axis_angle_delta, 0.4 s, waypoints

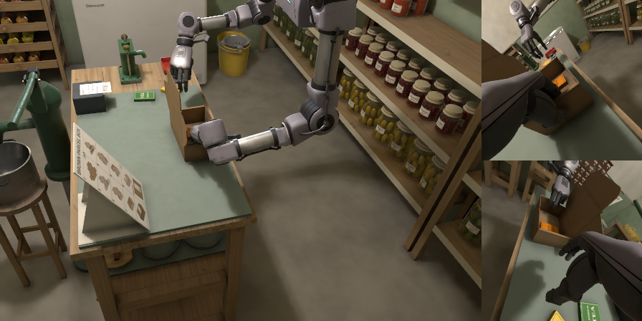R 344 -245 915, 0 1 -100, 38 93 0, 74, tips 15 2 124, 25 91 126, 5 91 126, -11 40 66, -27 38 59. L 326 100 854, 1 -17 -99, -5 98 -17, 4, tips 15 -41 123, 22 -61 124, 5 -61 124, -12 -43 55, -28 -40 51. Base. Camera 518 1134 1726, -22 -72 -66, -97 24 6

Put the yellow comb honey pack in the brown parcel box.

right position: 3.7 -8.2 -1.7; rotation: -0.01 0.00 -1.00 16.2; thumb: 0.0 0.0 0.0; index: 0.0 0.0 0.0; ring: 0.0 0.0 0.0; little: 0.0 0.0 0.0
left position: 0.0 0.0 0.0; gripper: 0.0; thumb: 0.2 -1.4 -0.6; index: -0.1 0.9 -0.3; middle: 0.0 0.7 -0.3; ring: 0.0 0.0 0.0; little: 0.0 0.0 0.0
base: 0.0 0.0 0.0
